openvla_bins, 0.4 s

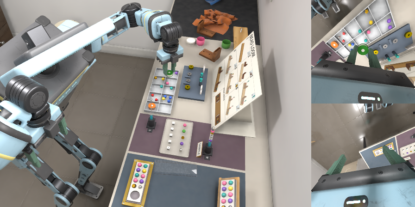R -294 119 834, 0 68 73, 42 -67 62, 110. L 63 -151 1370, 0 68 74, 85 -38 36, 32. Base. Camera 1031, 0 -68 -73

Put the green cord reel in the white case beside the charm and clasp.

128 128 128 128 128 128 255 136 191 68 128 132 132 65 128 128 128
